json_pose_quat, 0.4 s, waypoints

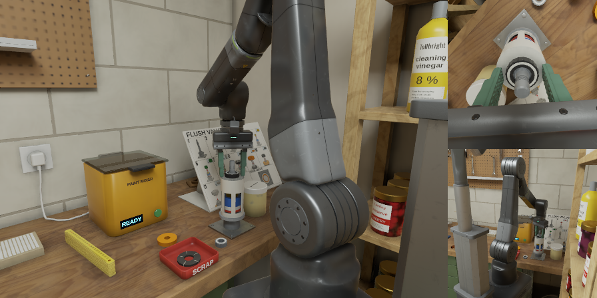R 435 -26 178, -1 0 -100, 30 95 0, 51. Base. Camera -262 316 417, 89 -40 -21, -41 -91 0
{"arm": {"position": [0.435, -0.026, 0.178], "rotation": [0.003, -0.153, -0.988, 0.000], "gripper": 0.051}, "base": [0.000, 0.000, 0.000]}

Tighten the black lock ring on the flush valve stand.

{"arm": {"position": [0.435, -0.026, 0.179], "rotation": [0.003, -0.060, -0.998, 0.000]}}
